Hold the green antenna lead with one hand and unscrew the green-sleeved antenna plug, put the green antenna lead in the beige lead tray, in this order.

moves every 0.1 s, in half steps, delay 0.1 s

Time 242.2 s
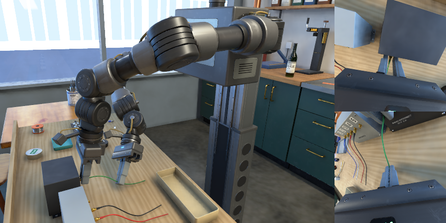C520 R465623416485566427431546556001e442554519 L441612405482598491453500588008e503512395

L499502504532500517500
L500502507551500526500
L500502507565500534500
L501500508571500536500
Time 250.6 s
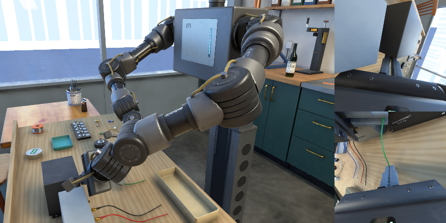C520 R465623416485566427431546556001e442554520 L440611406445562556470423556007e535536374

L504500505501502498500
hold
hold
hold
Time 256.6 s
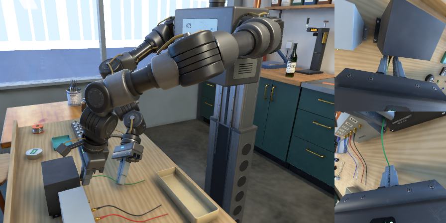C520 R465623416485566427431546556001e442554519 L441613405476597502453486587015e510516388

L501498496443500469500
L501496498455500476485
L503498500475498486500
L503500500492498497500
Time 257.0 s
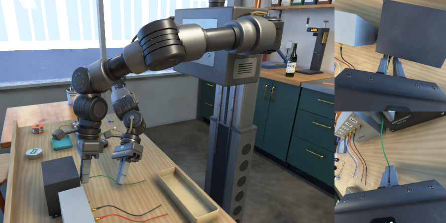C520 R465623416485566427431546556001e442554519 L441612405492596472454521586013e496514407

L501502498512500507500
L499504504529500515500
L500506507549500525500
L500504507561500531500
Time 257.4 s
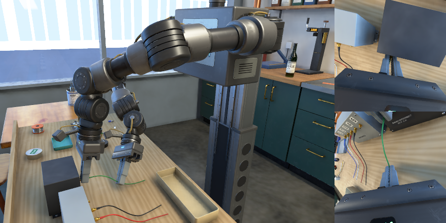C520 R465623416485566427431546556001e442554519 L441612405483598489452502588007e504514395

L500504510569500535500
L500502510569500535500e607554415
L500502510568500536500e597566438
L500500510566500535500
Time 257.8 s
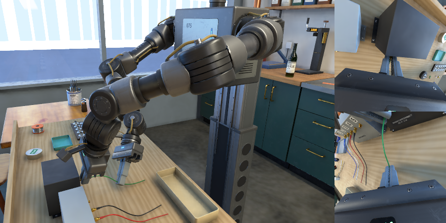C520 R465623416485566427431546556001e442554519 L441612405461588528457456579007e521521379

L501500508555500529500
L502500507542502521500
L502500507523502512500
hold
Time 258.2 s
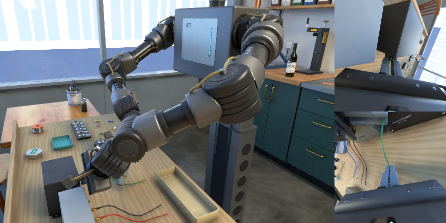C520 R465623416485566427431546556001e442553520 L441611406446562557470423556007e535535374

hold
hold
L501502506487500490510
L502504504470500483508
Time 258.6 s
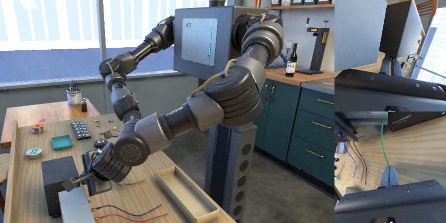C520 R465623416485566427431546556001e442553519 L441611406447565555468425558011e534534374

L500504503452502474500
L500504500440502467500
L498500499433500462500
L501502496431500463500
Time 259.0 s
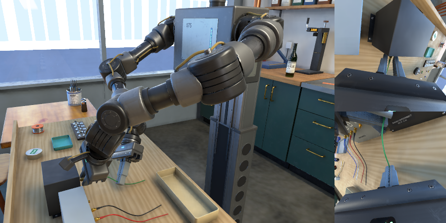C520 R465623416485566427431546556001e442553519 L441612406461587530458454578015e526525377

L502500494429500461500
L502500494432500464500
L501496496443500469500
L501496498455500476485
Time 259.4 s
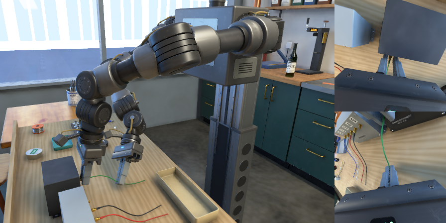C520 R465623416485566427431546556001e442553519 L441613405485598487453505588015e505515394

L501498498474498485500
L501500498491498496500e485496526
L500502503512500507500
L499504504531500516500
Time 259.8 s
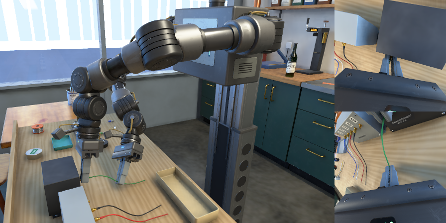C520 R465623416485566427431546556001e442553519 L441612404492596472453522586008e495514407

L500504507549500525500
L500504507561500531500
L498502509568500536500
L500502510569500537500
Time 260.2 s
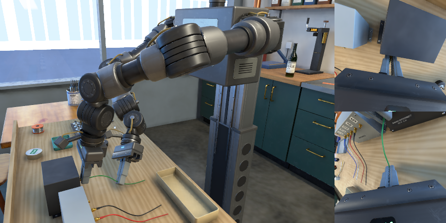C520 R465623416485566427431546556001e442554519 L441612405474596506453482586007e509515389

L500500510568500536500
L500500510566500535500
L501498508554502528500
L502500507542502521500
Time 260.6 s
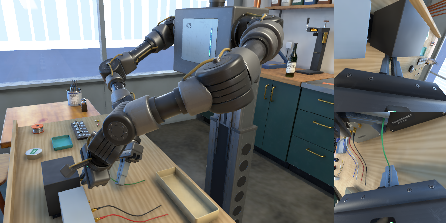C520 R465623416485566427431546556001e442554519 L441612406451573547465433566007e530529375

L502500507523500512500
L502500504508500503510
L502502504486500492508
L502504504470500483500
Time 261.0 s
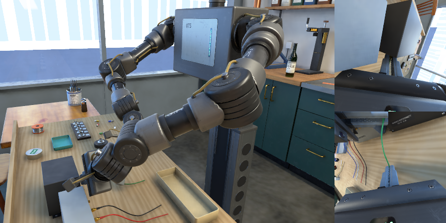C520 R465623416485566427431546556001e442554520 L441611406446563556470423557007e535536374

L500504503452500474500e446432512
L500502500440500467500
L500500497433500462500
L501502496432500461500
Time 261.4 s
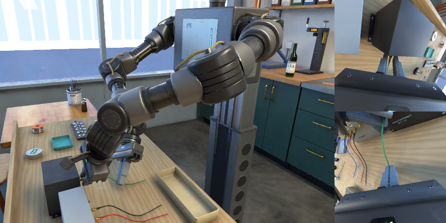C520 R465623416485566427431546556001e442554519 L441612406461587530458454578015e526525376

L502500494431500463500
L502500494432500464500
L501498496441500468500
L500496497455500476485
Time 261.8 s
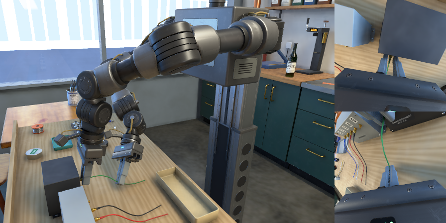C520 R465623416485566427431546556001e442554519 L441613405485598486453505588015e505514394

L501498498475500486500
hold
L500502503512500507500
L499504504531500516500
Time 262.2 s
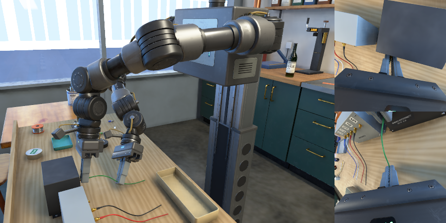C520 R465623416485566427431546556001e442554519 L441612404491596474453519586007e497514405

L500504507549500525500
L500504507561500531500
L500502510571500536500
L500502510571500536500e609554412
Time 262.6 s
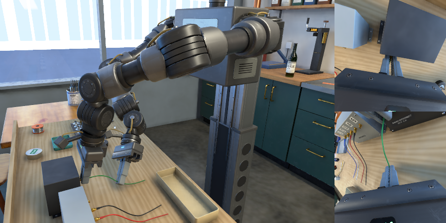C520 R465623416485566427431546556001e442554519 L441612405470595512454475585007e515518384

L500500510568500536500
L500500510566500535500
L501500508555500529500
L502500507542500521500
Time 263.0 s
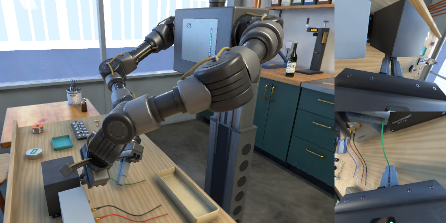C520 R465623416485566427431546556001e442554519 L441612406451573547465434566007e530528375

L502500507522500511500
L502500507506500502510
L502502504488502493508
L502504504472502484500
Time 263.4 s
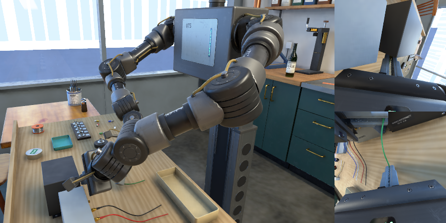C520 R465623416485566427431546556001e442554520 L441612406447565554469425558013e534534374

L500502503452500474500
L500502500440500467500
L500502497433500462500
L501502496432500461500
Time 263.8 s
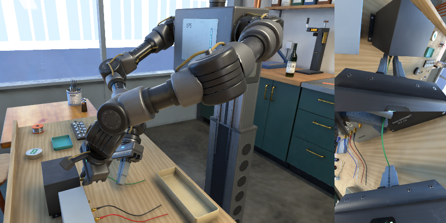C520 R465623416485566427431546556001e442554519 L441613406464590525456460581015e521522379

L501500496431500463500e384440600
L502498494432500464500
L501496496441500468500
L500496497455500476485
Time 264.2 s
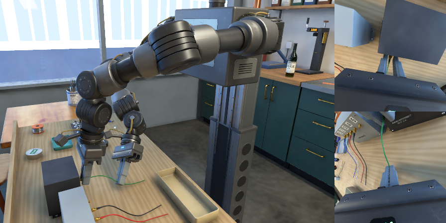C520 R465623416485566427431546556001e442554519 L441612405487598482453510588015e500513400

L501498498474500488500
L501500498492498497500
L500502503514500505500
L501504506531500516500
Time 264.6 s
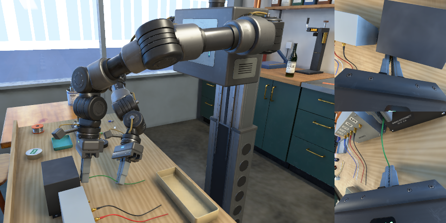C520 R465623416485566427431546556001e442554519 L441612404491596474453519586007e497513405

L500504507549500525500
L500504510561500531500
L500504510568500536500
L500502510571500536500
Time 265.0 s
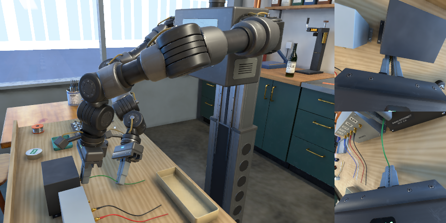C520 R465623416485566427431546556001e442554519 L441612405474596506453482587007e509515389

L500500510569500535500
L500500510565500534500
L501500508555500529500
L501500508543502523500
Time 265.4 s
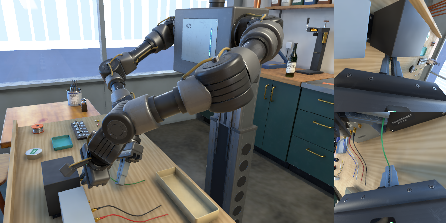C520 R465623416485566427431546556001e442554520 L441612406451574547464434566007e530528375

L502500507523500512500
L502500507509500504500
hold
hold
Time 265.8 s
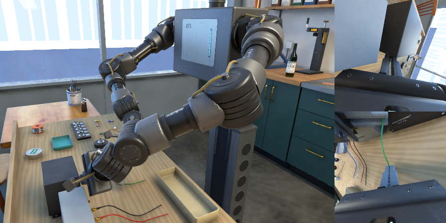C520 R465623416485566427431546556001e442554520 L441611406445562556470423556007e536536374

L504502505486502492510
L504504505470502483508
L500502503452500474500e443430512
L498502499440500467500
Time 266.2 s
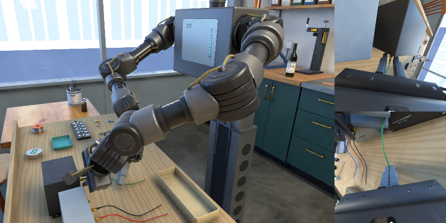C520 R465623416485566427431546556001e442554519 L441612406451573548465433565015e533533374

L498500496432500464500
L501504496431500463500
L502502494431500463500
L502498494432500464500
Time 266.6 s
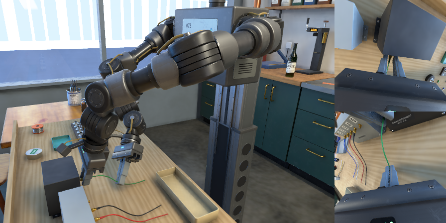C520 R465623416485566427431546556001e442554519 L441613406473596508454479586015e516518383

L501496496441500468500
L498496499455500476485
L501500498475498486500
hold
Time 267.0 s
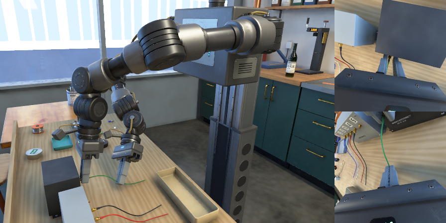C520 R465623416485566427431546556001e442554519 L441612405492596473454520586013e497514405

L501502506512500507500
L501504506531500516500
L500504507551500526500
L501504508561500531500
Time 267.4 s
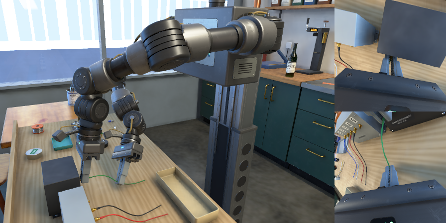C520 R465623416485566427431546556001e442554519 L441612404486598484452508588007e499513401

L500502510569500535500
L500502510569500535500
L502500511571500536500
L500500510566500535500
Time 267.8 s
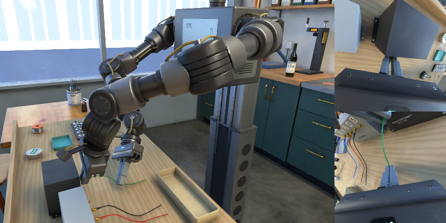C520 R465623416485566427431546556001e442554519 L441612405461588528457456579007e520521380

L501500508555502529500
L502500507540502523500
L502500507523500512500
L502500507508500503510
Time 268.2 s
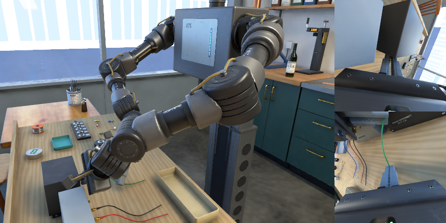C520 R465623416485566427431546556001e442554520 L440611406446562556470423556007e535536374

L504502505489500492508e486476499
L504504505470502483500
L499500502452500474500
L500502500440500467500
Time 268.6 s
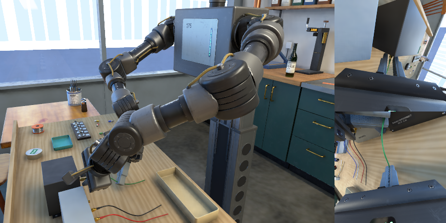C520 R465623416485566427431546556001e442554519 L441612406453577544463438569015e530529375

L500502497432500464500
L501502496431500463500
L502500494429500461500
L502498494432500464500
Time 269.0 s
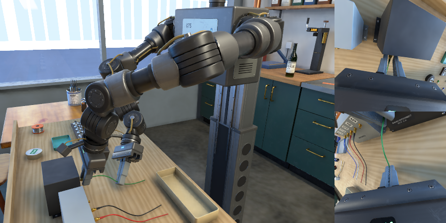C520 R465623416485566427431546556001e442554519 L441613406473596508453479586015e516518383

L501498496443500469500
L500498497455500476485
L501498498474500485500
L502500501494500495500
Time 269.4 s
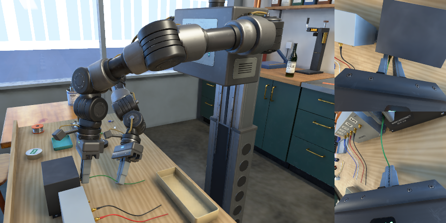C520 R465623416485566427431546556001e442554519 L441612404493595471454522586008e496514407

L499502504515500506500
L501502506531500516500
L500504507548500526500
L500502510561500531500e593518387
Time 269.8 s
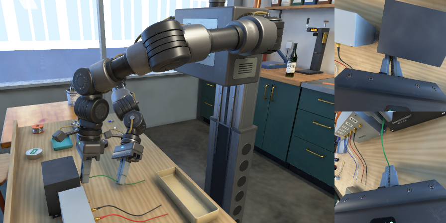C520 R465623416485566427431546556001e442554519 L441612405486598484453507588007e500514401

L500502510569500535500
L500500510569500535500
L500500510569500535500
L500498510566500535500
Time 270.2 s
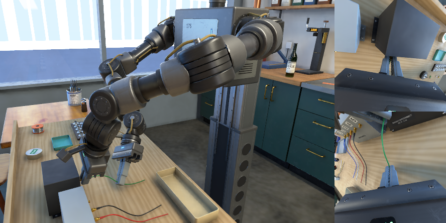C520 R465623416485566427431546556001e442554519 L441612405461588529458455579007e520520380

L501498508555500529500
L502498507542500521500
L502500507522500511500
L504500505505500504510
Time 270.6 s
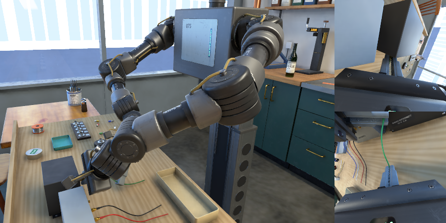C520 R465623416485566427431546556001e442554520 L440611406446562556470423556007e535536374

L504502505486500492508
L500502503470500483500
L497502500453500472500
L500504497440500467500
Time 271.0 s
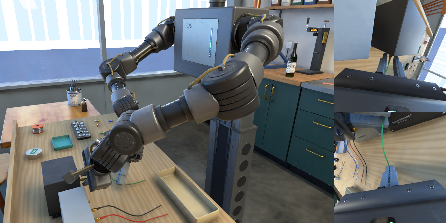C520 R465623416485566427431546556001e442554520 L441612407451573548465433566015e533532374

L500502497432502464500
L502502497431500463500e386428577
L502500494431500463500
L502500494432500464500
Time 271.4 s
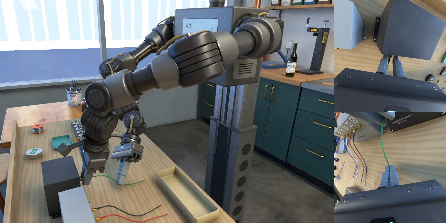C520 R465623416485566427431546556001e442554519 L441612406475597503453486587015e510515388

L501500496441500468500
L500498497454498475485
L502498497474498485500
L503500500494500495500
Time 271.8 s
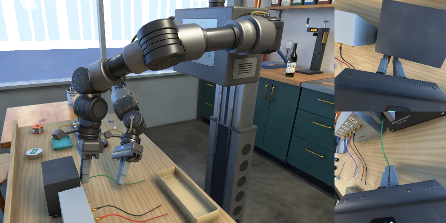C520 R465623416485566427431546556001e442554519 L441612405492596472454521586012e497513405

L501502506515500506500
L501502506531500516500
L501504508549500525500
L500504510561500531500
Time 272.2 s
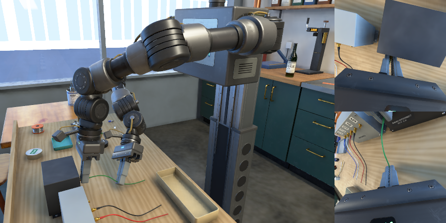C520 R465623416485566427431546556001e442554519 L441612405483598489452501588007e504514395

L500502510569500535500
L502502511569500535500
L500500513568500536500
L502500511565500534500
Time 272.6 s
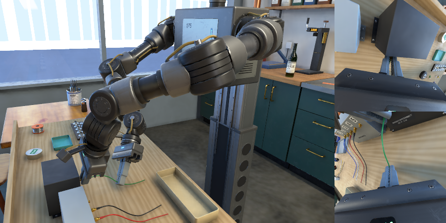C520 R465623416485566427431546556001e442554519 L441612405458584534459449576007e526525376

L503498510554502528500
L504498508542502521500
L502500507523500512500
L502500507509500504500
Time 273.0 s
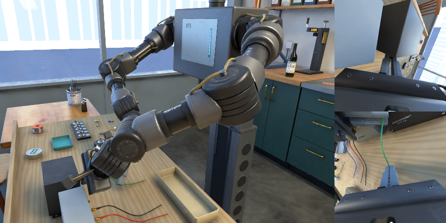C520 R465623416485566427431546556001e442554520 L440611406446563556470424557007e534535374

hold
hold
L504502505487502490510
L504504505470502483508
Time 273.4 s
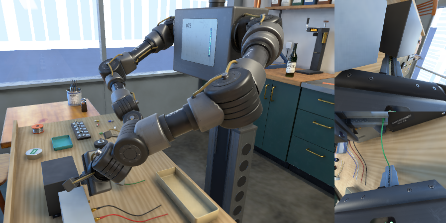C520 R465623416485566427431546556001e442554519 L440611406447565555469425558007e535535374

L504504505452500474500e444432511
L502504501440500467500
L500502497433500462500
L501502496431500463500
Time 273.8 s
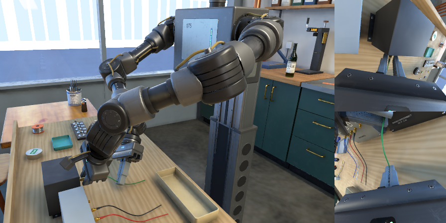C520 R465623416485566427431546556001e442554519 L441612406461587530458454578015e526525376

L502500494431500463500
L503500492432500464500
L502498494441500468500
L500496497454500475485
